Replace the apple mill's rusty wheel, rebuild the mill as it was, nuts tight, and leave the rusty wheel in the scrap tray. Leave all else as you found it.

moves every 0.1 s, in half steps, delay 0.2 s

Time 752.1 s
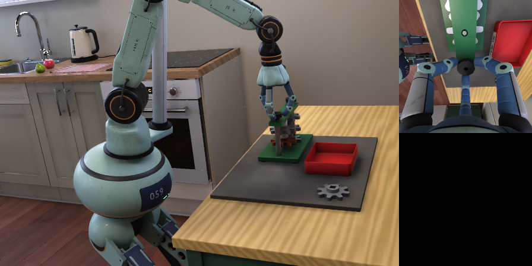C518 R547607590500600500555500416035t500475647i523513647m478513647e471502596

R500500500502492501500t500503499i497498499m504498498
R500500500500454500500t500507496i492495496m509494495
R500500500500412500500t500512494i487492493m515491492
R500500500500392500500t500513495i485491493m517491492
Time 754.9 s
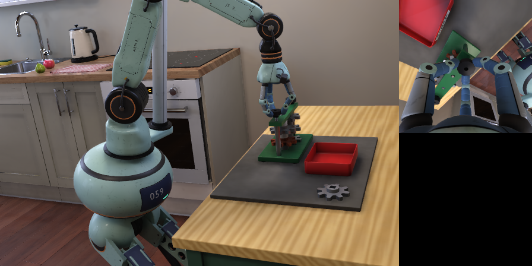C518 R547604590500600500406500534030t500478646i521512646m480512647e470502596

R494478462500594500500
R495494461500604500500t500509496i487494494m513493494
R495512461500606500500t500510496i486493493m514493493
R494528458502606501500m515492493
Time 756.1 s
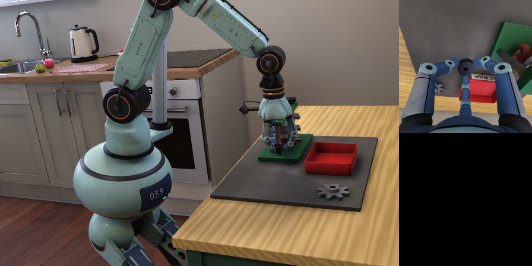C518 R543628567499600501578500563030t500478646i521512646m480512647e479508588

R497548493500518500500
R498528499
Rt500507497i490496496m510495495
hold
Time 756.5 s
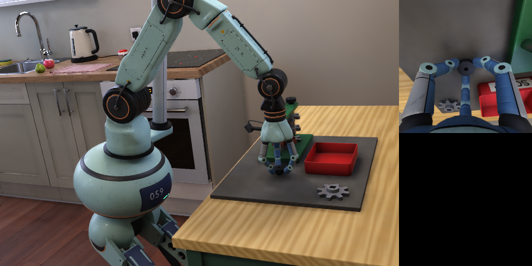C518 R542641564500600501591500541030t500478646i521512646m480512647e486514584

R500502500t500508497i488495495m512494495
Rt500507498i489495496m511494496
Rt500505498i492497497m508496497
R500500500500502500500t500502499i497499499m503498499
Rt500499500i501500500m499500500
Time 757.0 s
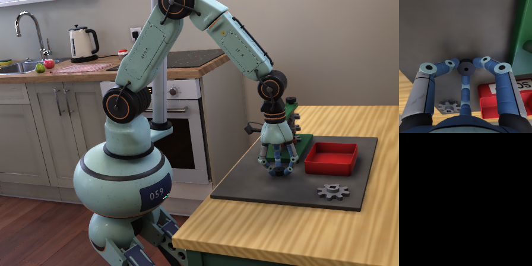C518 R542641564500600500591500541030t500478646i521512646m480512647e487514583

Rt500497500i503501500m497502500
R500498500t500495500i504502500m496502500
R500482500t500493500i505503500m495503500
R500460500500498500500t500495500i502502500m497502500
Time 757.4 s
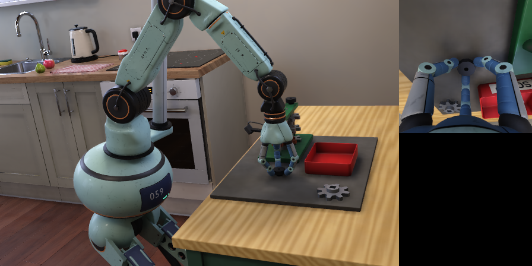C518 R542641564500600500592500540035t500476646i523513646m478513647e487514583

R500440500m498501500
R502426501500500500500
R502416504500506500500
R503412509500512500500
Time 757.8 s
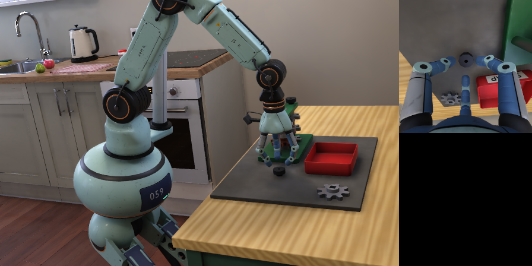C518 R542632564500600500591500541044t500470646i526515646m474515647e483511585

R507412522500526500500
R513414535500542500500
R518426553502564501500
R522438568502586501500
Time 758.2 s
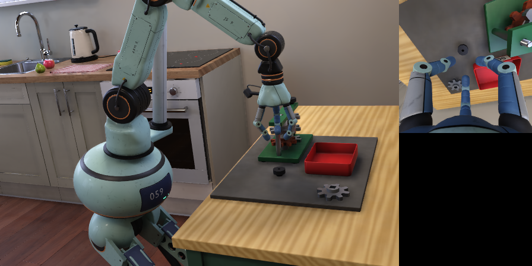C518 R544612567500600500596500527044t500470646i526515646m474515647e474505589

R526458580502598501500
R527476583502602501500
R528488581502604501500
R528494581500604500500
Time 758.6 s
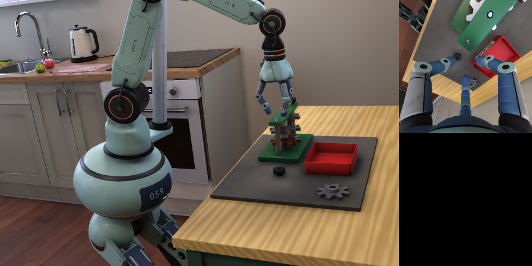C518 R549601583500600500593500464044t500470646i526515646m474515647e470502594

R527496583500604500500
R528496584502604501500
R528496584503604499500
R527496583501606498500
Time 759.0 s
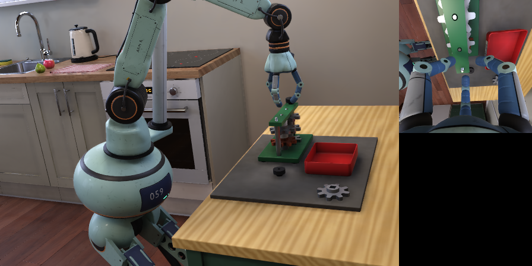C518 R555599600499600499541500409044t500470646i526515646m474515647e474503598

R527496583500604500500
R528498581500604500500
R526502577500598500500
R523506570501590498500
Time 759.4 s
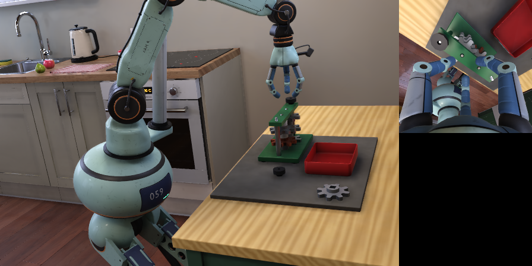C518 R561598618499600500465499406044t500470646i526515646m474515647e480506604

R516514552501566498500
R510518528503538499500
R505510511502516501500
R501504503500504500500
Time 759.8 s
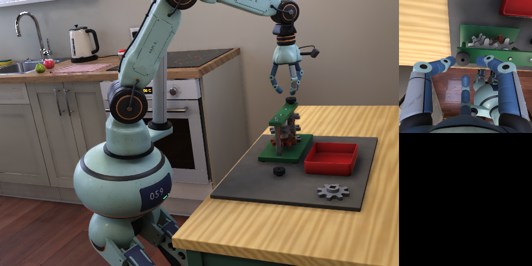C518 R566600632500600500420500440044t500470646i526515646m474515647e486509609

R500500500
hold
hold
hold
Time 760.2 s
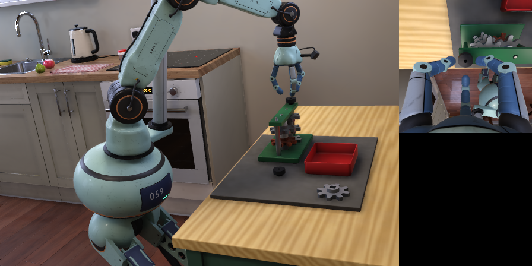C518 R566601632500600500418500443044t500470646i526515646m474515647e487510610

R500508500500506500500
R501516498500512500500
R501524498500512500500
R500528500500508500500
R500524500
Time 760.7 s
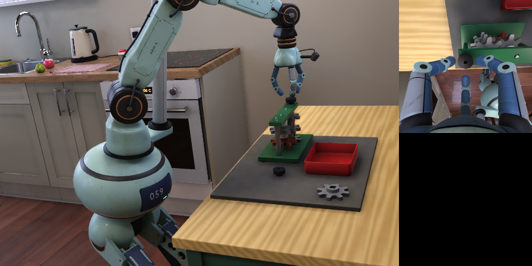C518 R566603632500600500415500447044t500470646i526515646m474515647e488510610

R500516500
hold
R500502500
hold
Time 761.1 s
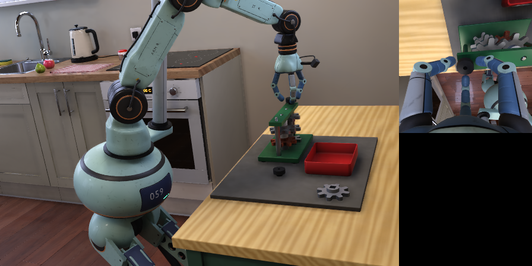C518 R566608632500600500413500450044t500470646i526515646m474515647e489511610

hold
Rt500505500i497498500m505497500
R500500500500502500500
Ri497498500
Rt500505500i496498500m505497500
Rt500499500i497498500m505497500
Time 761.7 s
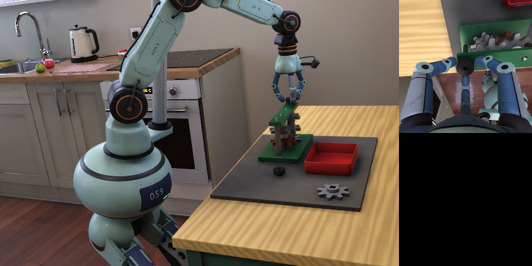C518 R566608632500600500413500450038t500474646i524514646m477513647e489511610

R500500500500492500500t500499500i496498500m505497500
R500500500500450500500i496498500m500500499
R501500498500406500500t500505498i496497498m506497497
R503500499500386500500t500511496i490493494m513493493
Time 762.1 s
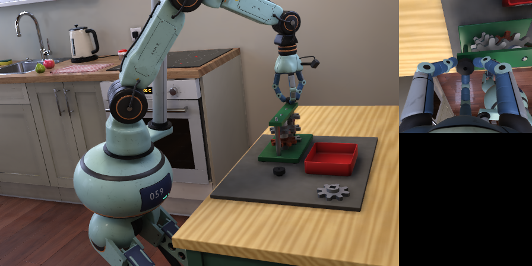C518 R566608632500600500414500449033t500474647i521513647m480511648e489511610

R502500501501382498500t500516494i484488491m520489490
R502500501501378498500t500515494i483488490m520489489
R502500501500378500500
R502498501500380500500
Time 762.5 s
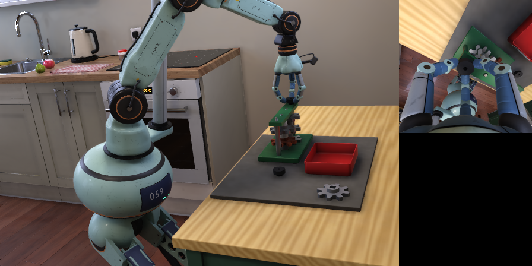C518 R566608632500600500475500403029t500477646i519514646m481511646e489511610

R502498501500380500500
R501498503501380498500
R501498503501380498500
R499498502500380500500
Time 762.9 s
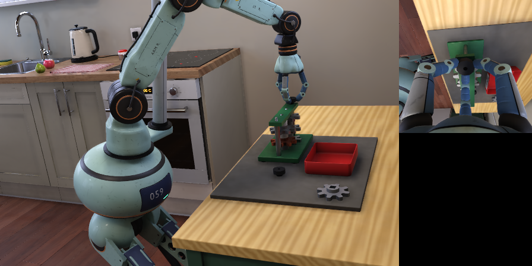C518 R566608632500600500560500420029t500477646i518514646m482510646e489511610

R499498502500380500500
R499498502500380500500
R499498502500382500500
R498498503500380500500
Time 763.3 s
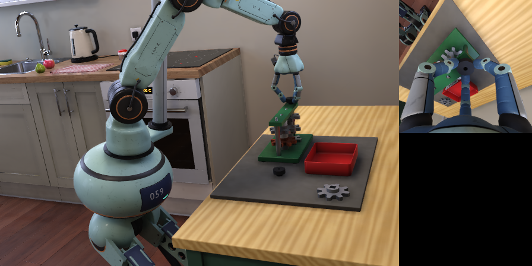C518 R567608632500600500600500498029t500477646i518514646m482510646e489511610

R497498501500378500500
R497498501500378500500
R497498501500378500500
R497498501500380500500
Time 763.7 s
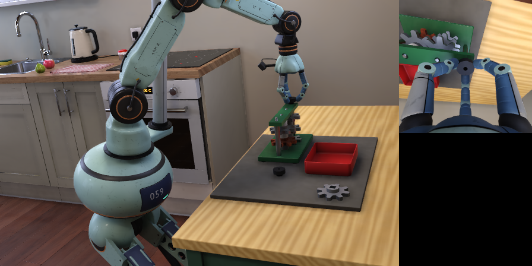C518 R567608632500600500565500576029t500477646i518514646m482510646e489511610

R496498499500380500500
R497498498500380500500
R497498498500380500500
R498498499500382500500
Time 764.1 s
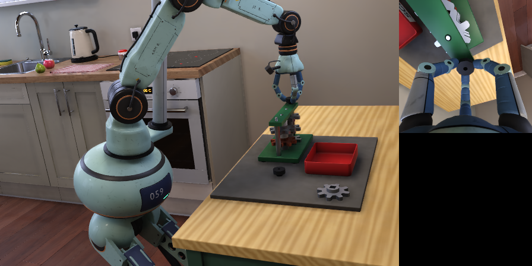C518 R567608632500600500480500598029t500477646i518514646m482510646e489511610

R499498497500380500500i484488491m520490489
R499498497500380500500
R499498497500388500500
R499498497500430500500
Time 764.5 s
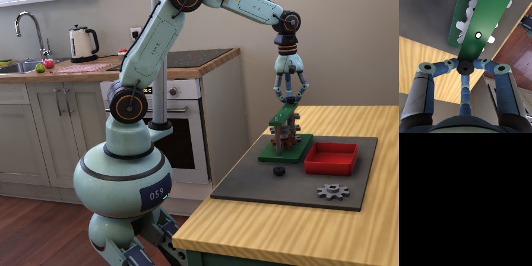C518 R567608632500600500411500545029t500477646i518514646m482510646e489511610

hold
hold
R501498498500500500500
hold
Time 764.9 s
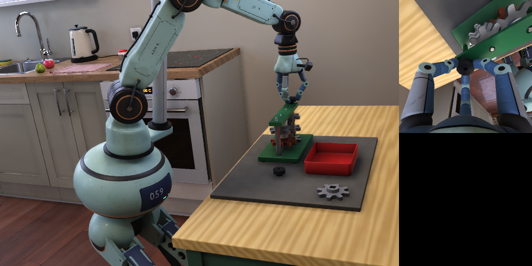C518 R566608632500600500400500493029t500477646i518514646m482511646e489511610

hold
R501498498500500500500t500511496i488491494m516492493
Rt500504499i496497499m505497498
R501498498500500500500t500499500i501500500m499500500
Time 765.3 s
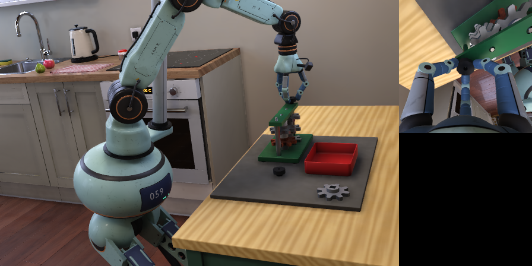C518 R566608632500600500400500492029t500477646i518514646m482511646e489511610

R501500498500508500500t500497500i503501500m498501500
R499500497500550500500t500496500i504502500m497502500
R498500499500594500500
R500500500500616500500t500498500i501501500
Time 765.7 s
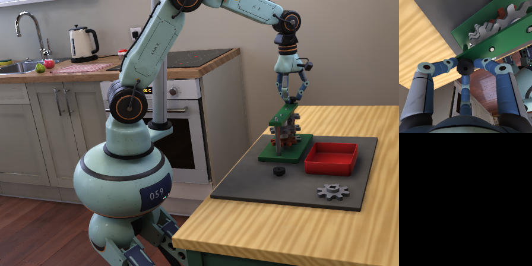C518 R566608632500600500400500499034t500475646i521515646m479512647e489511610

R502500501500620500500m499500499
R500500500499618502500m497501500
R500500500499620502500i501499500
R500500500500622500500t500499500i502499500
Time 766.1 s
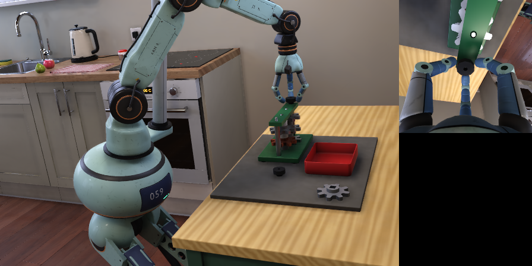C518 R567608632500600500433500574039t500472646i523516646m477513646e489511610

R500500500500620500500m499501500
R500500500500620500500i502499500
R500500500500620500500
R500500500502622501500
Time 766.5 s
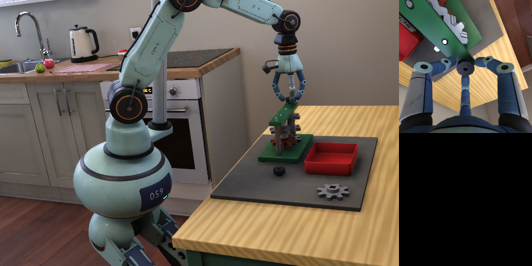C518 R566608632500600500516500599042t500471646i524515646m475514647e489511610

R500500500502620501500
R500500500500620500500
R500500500500618500500
R500500500500618500500
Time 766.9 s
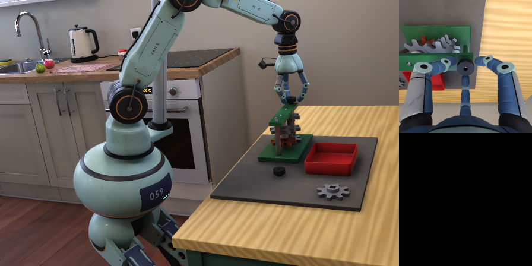C518 R567608632500600500588500548042t500471646i525515646m475515647e489511610

R500500500502620501500
R500500500502620501500
R500500500499620502500
R500500500499620502500
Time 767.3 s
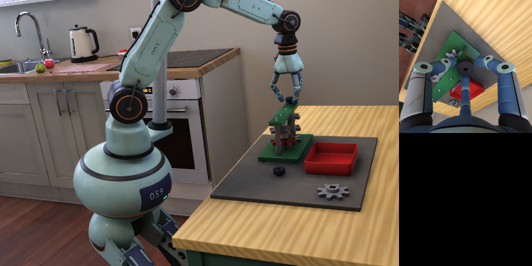C518 R566608632500600500593500462042t500471646i525515646m475515647e489511610

R500500500500620500500
R500500500500620500500
R500500500500622500500
R500502500500618500500
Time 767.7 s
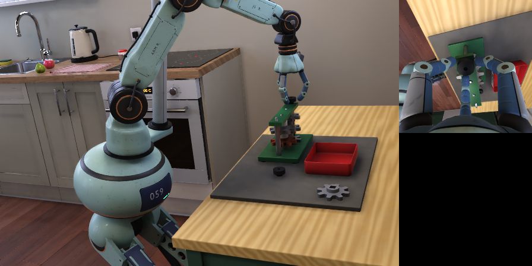C518 R566608632500600500528500404042t500471646i525515646m475515647e489511610

R500500500500620500500
R500500500500622500500
R500500500500610500500
R500500500500568500500
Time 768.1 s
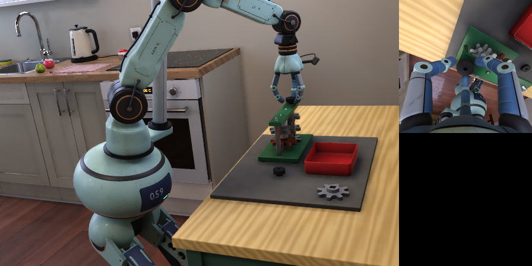C518 R567608632500600500442500419042t500471646i525515646m475515647e489511610

R500500500500526500500
hold
hold
R500500500499500502500t500504500i496498500m504497500
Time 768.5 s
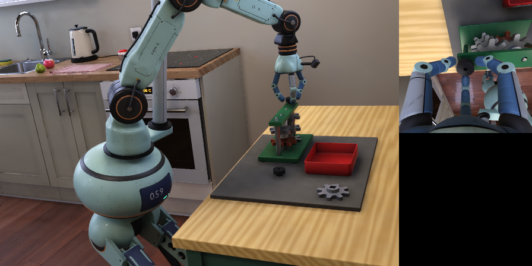C518 R567608632500600500414500450042t500471646i525515646m475515647e489511610

R500500500499502502500
R500500500500502500500t500504500i496498500m505497500
Rt500504500i496498500m505498500
Rt500499500i496498500m505498500
R500500500500492500500t500499500i499499500m501500500
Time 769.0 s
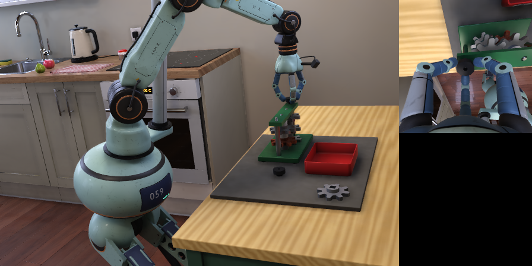C518 R567608632500600500413500451035t500475646i522513646m478512647e489511610

R500500500500450500500t500505498i495497498m506496497
R500500500500406500500t500510497i489494495m512493494
R500500500500384500500t500512496i487491493m515492493
R500500500501380498500t500512495i486490492m516492492
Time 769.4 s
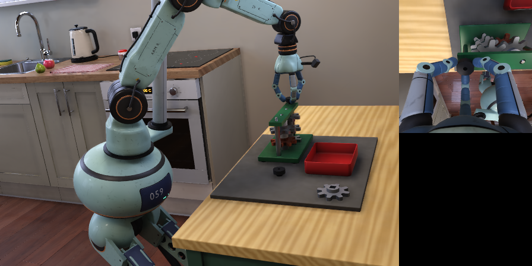C518 R566608632500600500421500438032t500475646i520513647m480511647e489511610

R500500500501378498500t500511496i486490493
R500498500500380500500
R500498500500380500500
R500498500500382500500
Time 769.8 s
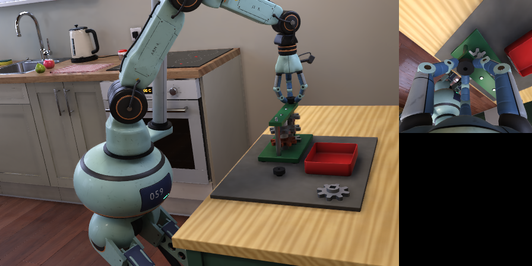C518 R566608632500600500498500400029t500477646i519513646m481510646e489511610

R499498502500380500500
R499500502500378500500
R499498502500380500500
R499498502500380500500
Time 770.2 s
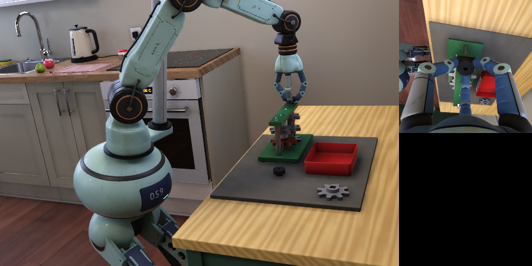C518 R566608632500600500577500436029t500477646i519513646m481511646e489511610

R499500502500380500500
R499498502500380500500
R497498501500378500500
R497498501500378500500
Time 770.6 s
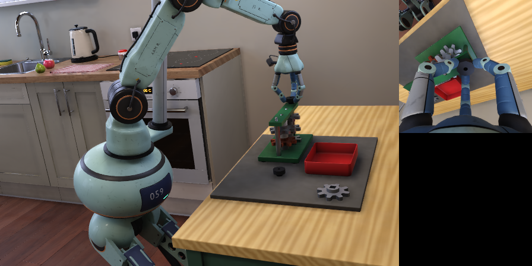C518 R567608632500600500598500520029t500477646i519513646m481511646e489511610

R497498501500380500500
R497498501500380500500m515493493
R498498499500380500500
R498498499500380500500
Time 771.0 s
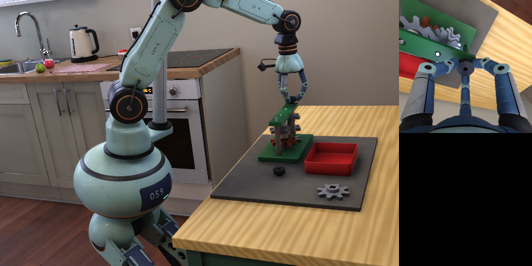C518 R567608632500600500545500589029t500477646i519513646m481511646e489511610

R498498499500380500500
R498498499500380500500
R498498499500378500500
R498498499500380500500
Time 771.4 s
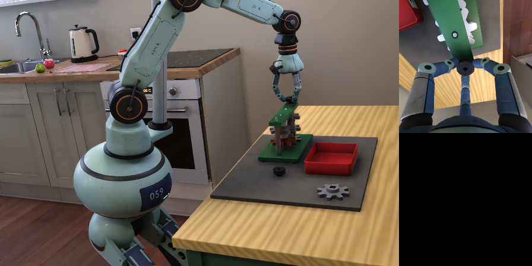C518 R567608632500600500459500591029t500477646i519513646m481511646e489511610

R498498499500380500500
R498498499500388500500
R498498499500430500500i487489493m516494493
R499500497500474500500
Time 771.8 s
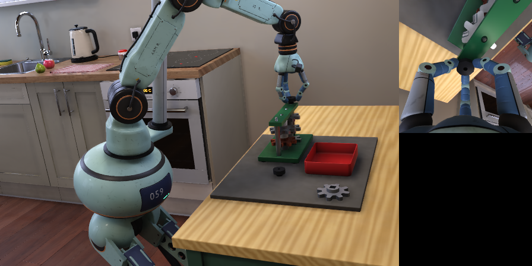C518 R566607632500600500403500524029t500477646i519513646m481511646e489511610

hold
hold
R501498498500500500500t500508497i490492495m512495495
R498498499500498500500t500503499i496497499m504498499
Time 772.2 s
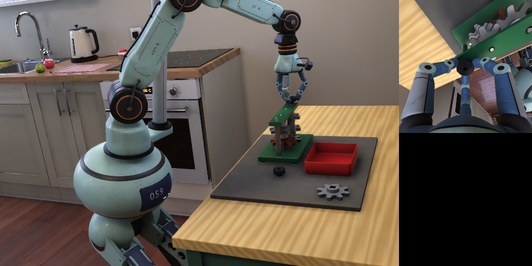C518 R566608632500600500400500493029t500477646i519512646m481511646e489511610

Rt500499500i501500500m499500500
R501500498500508500500t500497500i503502500m497502500
R501500498500550500500t500496500i504503500m496503500
R500500500500594500500t500495500i505502500m495504500
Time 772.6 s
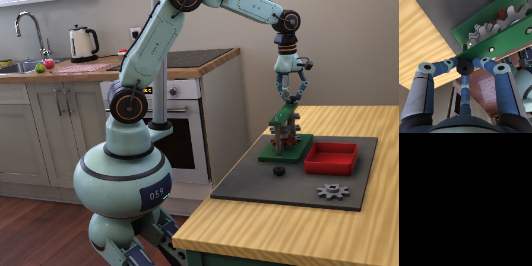C518 R566607632500600500400500492033t500475647i521513647m480511647e489511610

R500500500500616500500t500497500i503501500
R500500500500618500500t500499500i502500500m498501500
R500500500500620500500
R500500500500620500500
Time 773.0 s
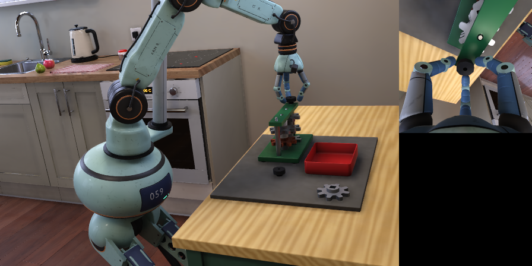C518 R566607632500600500418500558043t500470647i525515647m475515647e489511610

R500500500500622500500
R500500500502620501500
R500500500502620501500
R500500500499618502500
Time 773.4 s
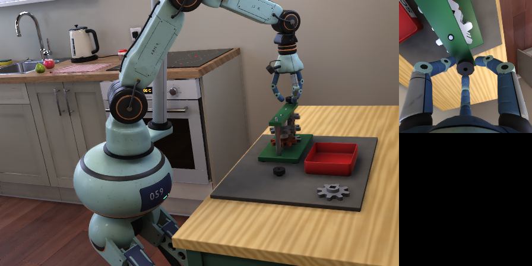C518 R566607632500600500495500600043t500470647i525515647m474515647e489511610

R500500500499620502500
R500500500500620500500
R500500500500620500500
R500500500500618500500
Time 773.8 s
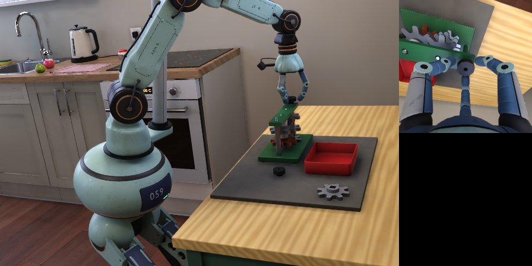C518 R566607632500600500575500567043t500470647i525515647m474515647e489511610

R500500500500618500500
R500500500500620500500
R500500500500620500500
R500500500500618500500
